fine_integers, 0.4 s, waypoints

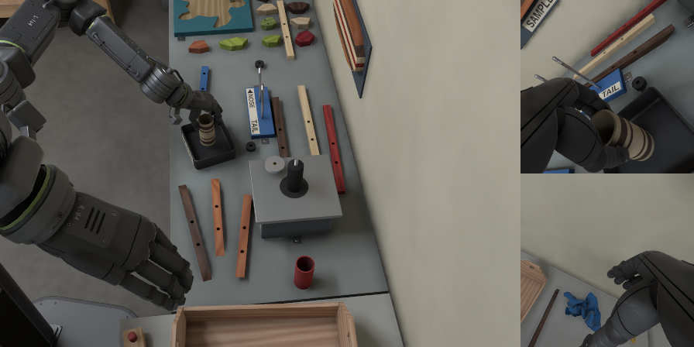R 522 -223 669, 0 0 -100, 100 0 0, 81, tips 13 -10 103, 18 89 104, 3 90 105, -11 90 102, -24 88 86. L 402 474 95, -2 5 -100, -84 -54 -1, 33, tips 13 -15 104, 18 -61 106, 3 -60 106, -11 -53 102, -23 -54 92. Base. Camera 678 -447 1147, -9 60 -80, 99 15 0
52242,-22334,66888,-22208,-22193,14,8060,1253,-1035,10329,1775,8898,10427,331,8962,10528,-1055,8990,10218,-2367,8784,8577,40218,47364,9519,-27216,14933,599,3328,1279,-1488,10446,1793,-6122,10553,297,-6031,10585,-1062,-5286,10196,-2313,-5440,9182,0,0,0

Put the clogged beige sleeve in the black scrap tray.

52253,-22408,66888,-22205,-22193,-8,8060,1252,-1034,10329,1776,8898,10428,330,8961,10528,-1056,8989,10218,-2368,8783,8577,40185,47341,7118,-27191,14913,641,1774,1378,-3537,9947,1719,-4871,10254,407,-5129,10286,-1062,-5278,10197,-2304,-5404,9182,8,-10,-10
